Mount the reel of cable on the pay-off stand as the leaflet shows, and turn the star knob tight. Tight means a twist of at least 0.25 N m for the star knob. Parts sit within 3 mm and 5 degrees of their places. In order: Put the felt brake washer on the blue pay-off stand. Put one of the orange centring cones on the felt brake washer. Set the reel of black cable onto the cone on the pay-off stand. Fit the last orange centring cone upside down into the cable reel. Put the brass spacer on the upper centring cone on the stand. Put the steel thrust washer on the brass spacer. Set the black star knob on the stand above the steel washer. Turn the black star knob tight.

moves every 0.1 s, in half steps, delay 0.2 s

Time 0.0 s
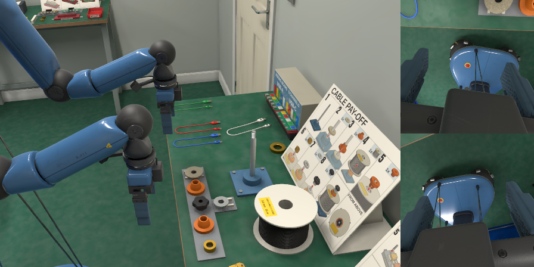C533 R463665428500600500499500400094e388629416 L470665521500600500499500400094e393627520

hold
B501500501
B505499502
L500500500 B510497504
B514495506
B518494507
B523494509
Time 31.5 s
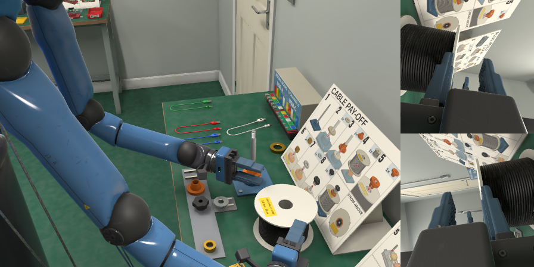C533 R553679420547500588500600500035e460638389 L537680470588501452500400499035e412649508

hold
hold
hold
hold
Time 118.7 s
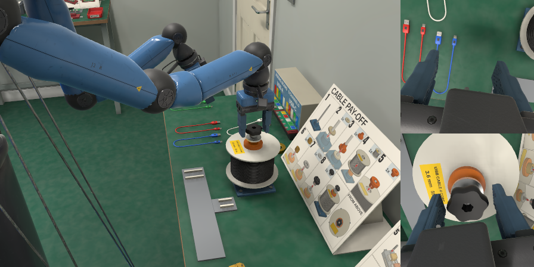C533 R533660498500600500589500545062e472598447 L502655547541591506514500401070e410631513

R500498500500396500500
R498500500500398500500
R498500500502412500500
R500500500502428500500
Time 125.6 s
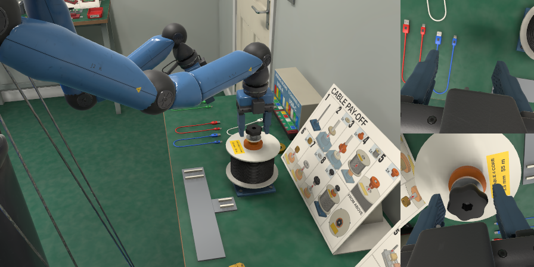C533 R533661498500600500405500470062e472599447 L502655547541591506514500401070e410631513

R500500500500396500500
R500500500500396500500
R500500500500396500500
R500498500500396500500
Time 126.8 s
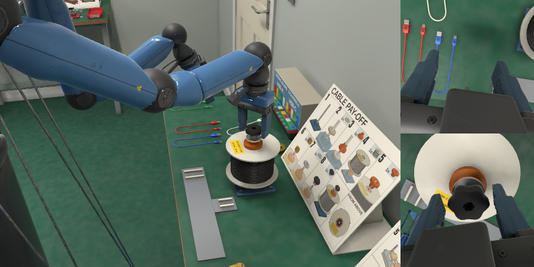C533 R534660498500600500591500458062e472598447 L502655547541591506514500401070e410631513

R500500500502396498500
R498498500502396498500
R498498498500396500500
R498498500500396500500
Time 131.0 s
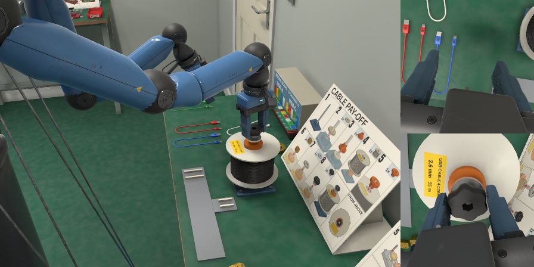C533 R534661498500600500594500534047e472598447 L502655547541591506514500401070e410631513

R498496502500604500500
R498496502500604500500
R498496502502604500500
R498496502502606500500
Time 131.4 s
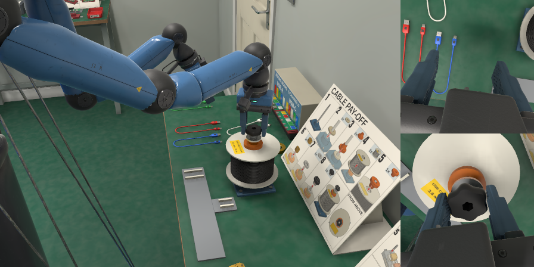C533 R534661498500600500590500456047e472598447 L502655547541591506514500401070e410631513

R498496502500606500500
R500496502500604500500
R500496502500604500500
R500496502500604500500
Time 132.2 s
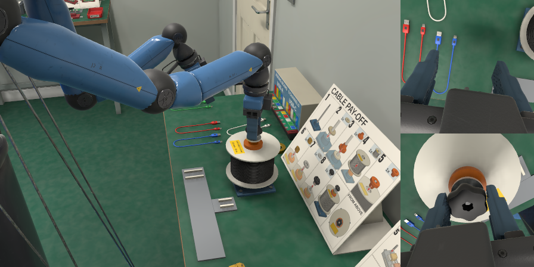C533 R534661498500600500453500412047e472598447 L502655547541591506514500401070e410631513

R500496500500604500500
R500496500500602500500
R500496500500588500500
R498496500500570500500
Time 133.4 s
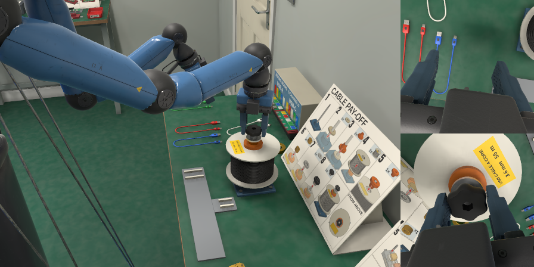C533 R533661498500600500404500527047e472598447 L502655547541591506514500401070e410631513

hold
R500500498500496500500
R500500498500482500500
R500500500500466500500
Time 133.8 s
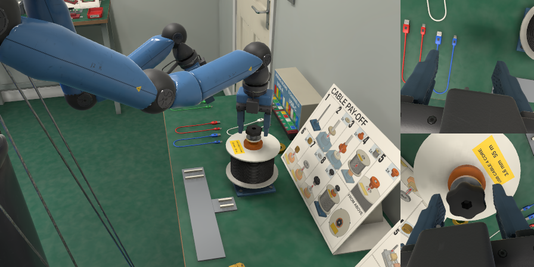C533 R533660498500600501404500526062e472598447 L502655547541591506514500401070e410631513

R500500500500446500500
R500500498500428500500
R500500498500412500500
R498500500500402500500
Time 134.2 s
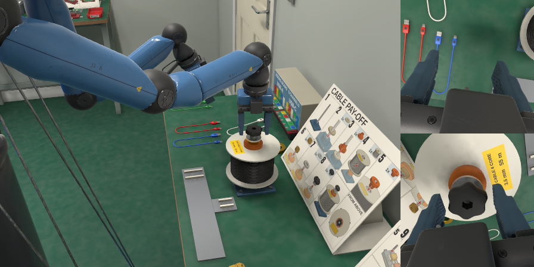C533 R533660498500600501401500487062e472598447 L502655547541591506514500401070e410631513

R498498500500396500500
R500498500500396500500
R500500500500396500500
R500500500500396500500
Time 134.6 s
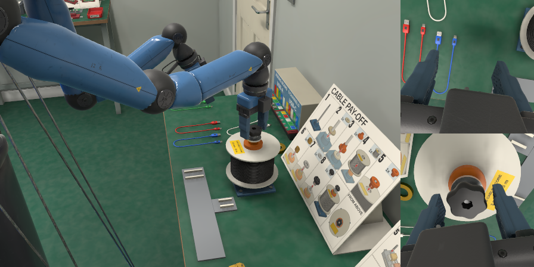C533 R533660498500600500438500421062e472598447 L502655547541591506514500401070e410631513

R498498500500396500500
R500498500500396500500
R500498500500394500500
R500498500500396500500
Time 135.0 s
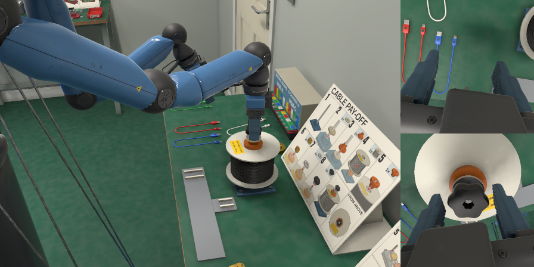C533 R533660498499600500513500401062e472598447 L502655547541591506514500401070e410631513

R500500500502396500500
R500500498500396500500
R500500498500396498500
R500498500500396500500
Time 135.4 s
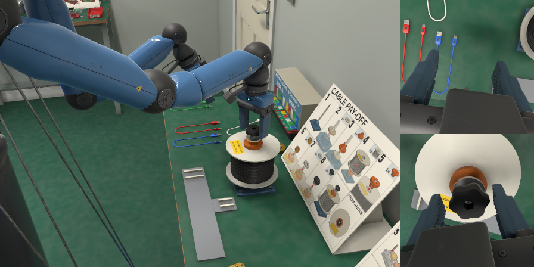C533 R533660498500600500580500441062e472598447 L502655547541591506514500401070e410631513

R498498500500394500500
R500498500500396500500
R500500498500396500500
R500498500500396500500
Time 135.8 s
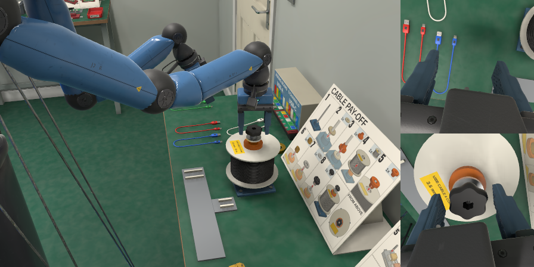C533 R533660498500600500599500516062e472598447 L502655547541591506514500401070e410631513

R500500500500396500500
R500500500500394500500
R500500500502396500500
R500500500502398500500
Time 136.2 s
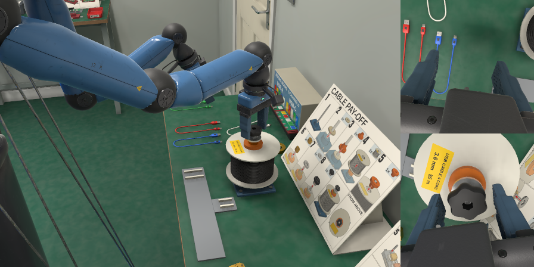C533 R533660498500600500557500582062e472598448 L502655547541591506514500401070e410631513

R498500500500412498500
R498498500500430498500
R498498500500448500500
R500500498500462500500
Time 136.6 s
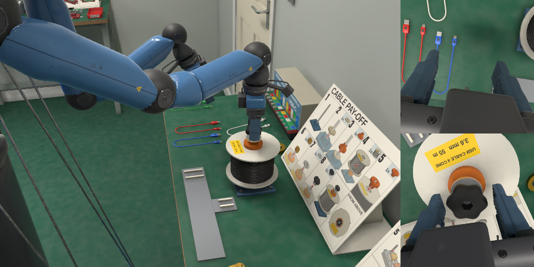C533 R533660498500600500493500600062e471598447 L502655547541591506514500401070e410631513

R502500500500478500500
hold
R500498500
hold
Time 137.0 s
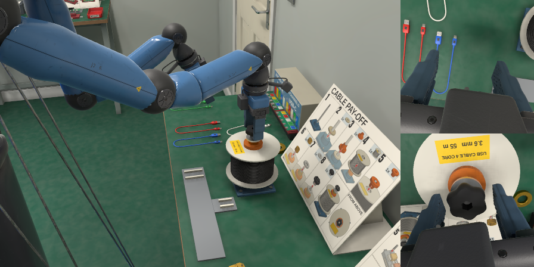C533 R533660498500600500475500597062e472598448 L502655547541591506514500401070e410631513

R498500500500500500495
hold
hold
hold
R500498498500502500495
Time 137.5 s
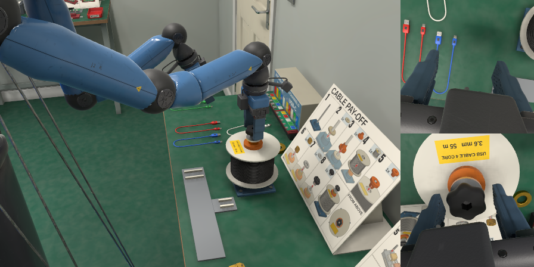C533 R533660498500600500475500597057e472598447 L502655547541591506514500401070e410631513

hold
R500500500500500500495
R500500500
R500500502500500500495
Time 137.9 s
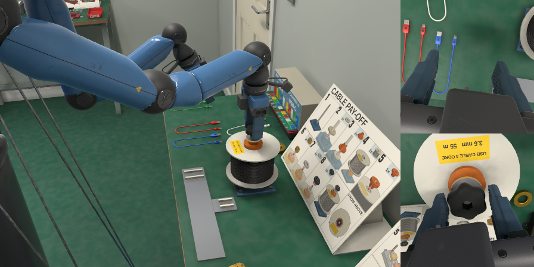C533 R533660498500600500476500597048e472598447 L502655547541591506514500401070e410631513

hold
hold
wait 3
R500500502502516500500
R500500502500536500500
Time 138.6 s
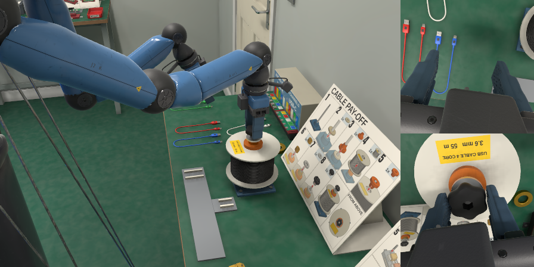C533 R533660498500600500476500597047e472598447 L502655547541591506514500401070e410631513

R500500502500556500500
R500500500500572500500
R500500500500588500500
R500502500500600500500
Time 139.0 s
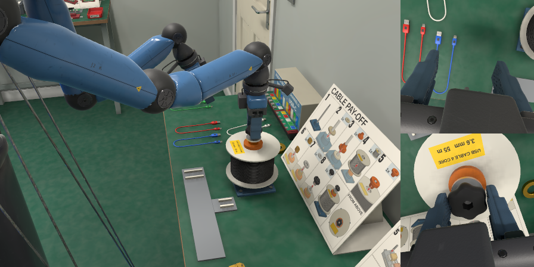C533 R533660498500600500508500600047e472598447 L502655547541591506514500401070e410631513

R500500500500604500500
R500500500500604500500
R500500500500604500500
R500500500500604500500
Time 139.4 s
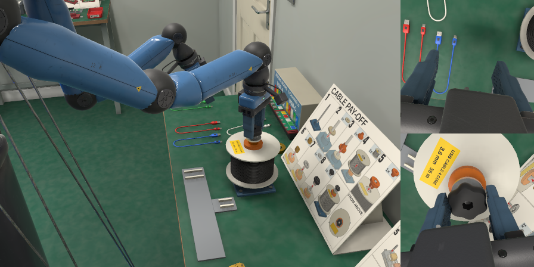C533 R533660498500600500574500567047e472598447 L502655547541591506514500401070e410631513

R500500498500604500500
R500500498500604500500
R500500498500606500500
R500500500500606500500
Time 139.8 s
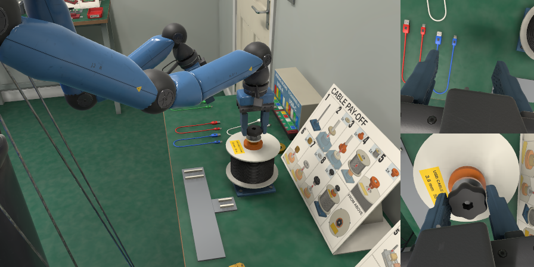C533 R534660498500600500600500494047e472598447 L502655547541591506514500401070e410631513

R498500500500604500500
R498500500500604500500
R498500500500604500500
R500500500500604500500
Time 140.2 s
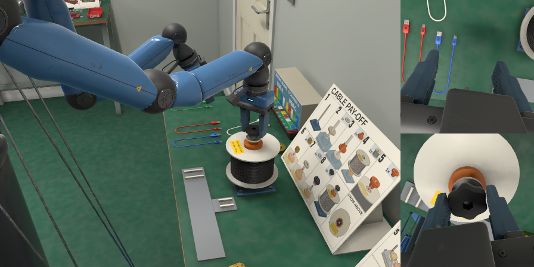C533 R534660498500600500565500424047e472598447 L502655547541591506514500401070e410631513

R498500500500604502500
R498500500500604502500
R498500500500600500500
R498500500500594500500
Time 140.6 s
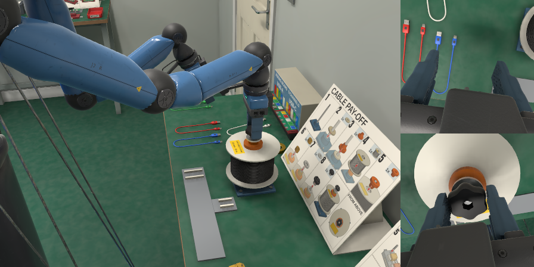C533 R534660498500600500491500400047e472598447 L502655547541591506514500401070e410631513

R498500500500586500500
R498500500500580500500
R498498500500574500500
R498498500500568500500
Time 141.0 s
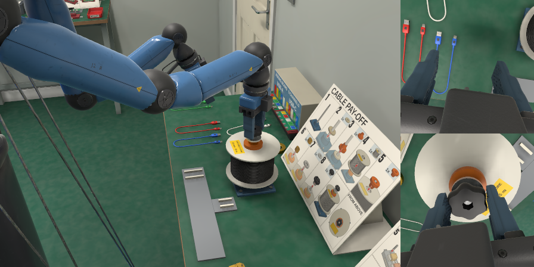C533 R534660498500600500430500429047e472598447 L502655547541591506514500401070e410631513

R498498500500560500500
R498498500500554500500
R498498500500552500500
R498498500500550500500
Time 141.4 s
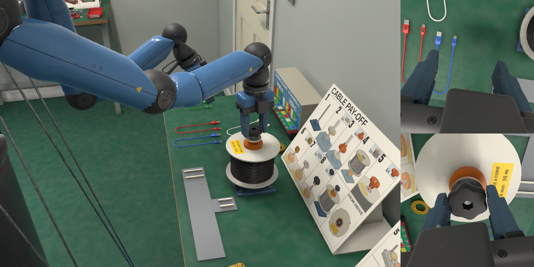C533 R534660498500600500404500471047e472599447 L502655547541591506514500401070e410631513

R500498502500546500500
R500498502500542500500
R500496502500538500500
R500496500500532500500
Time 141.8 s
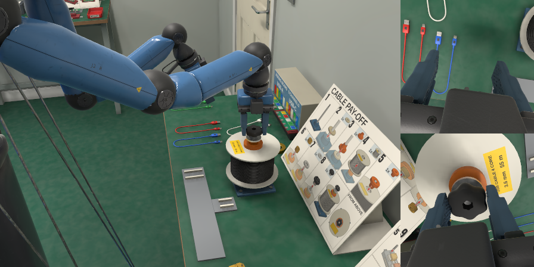C533 R533661498500600500400500508047e472598447 L502655547541591506514500401070e410631513

R500496500502520500500
hold
hold
R500496500500500500500
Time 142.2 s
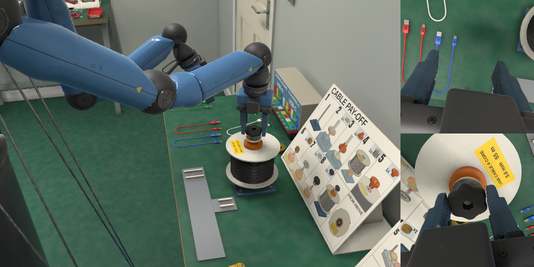C533 R533661498500600500404500527047e471599447 L502655547541591506514500401070e410631513

hold
R500496500500500500515
hold
hold
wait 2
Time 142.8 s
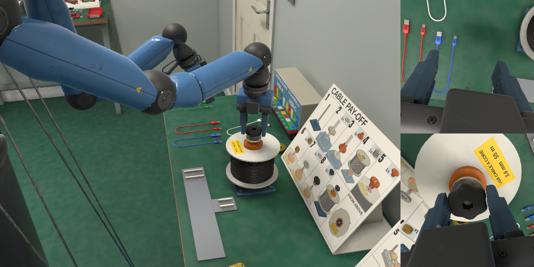C533 R534660498500600501404500527057e472599447 L502655547541591506514500401070e410631513

hold
R498504500500494500500
R498506500500484500500
R500506500500464500500
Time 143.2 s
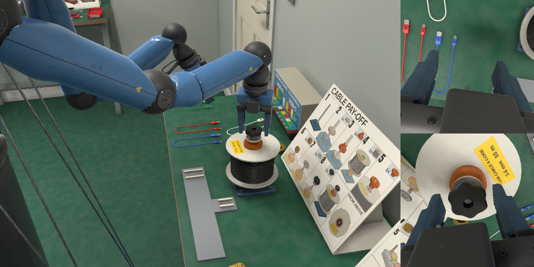C533 R534660498500600501403500525062e472599447 L502655547541591506514500401070e410631513

R500502500500440500500
R500500500500420500500
R500500500500406500500
R500500498500398500500
